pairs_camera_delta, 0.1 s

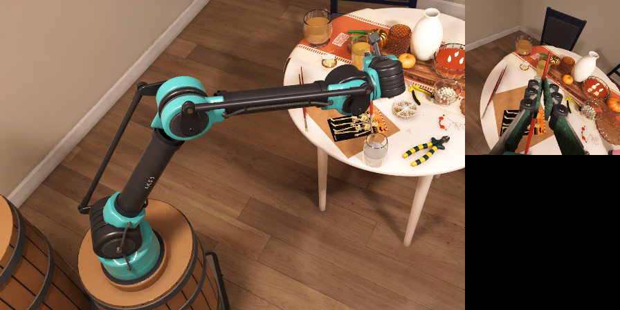R 396 -281 1438, 10 -39 91, 99 -5 -13, 5. Camera 1339, -13 -60 -79

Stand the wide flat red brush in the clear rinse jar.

position x=+14 y=+13 z=-16 rotation rx=+1.6 ry=+0.0 rz=-0.3 grip=-5
